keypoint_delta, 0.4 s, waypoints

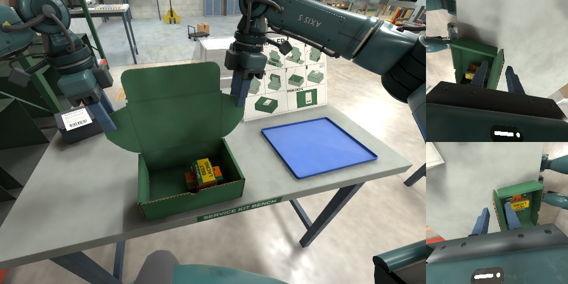R 63 243 445, -12 99 -5, 27 -2 -96, 34. L -234 248 353, 13 99 3, -31 1 95, 40. Base. Camera 1249, 0 66 75, 100 0 0

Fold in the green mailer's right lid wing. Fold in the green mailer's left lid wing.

R500500500510499467491500533 L500500500513499462488500538 B500500500
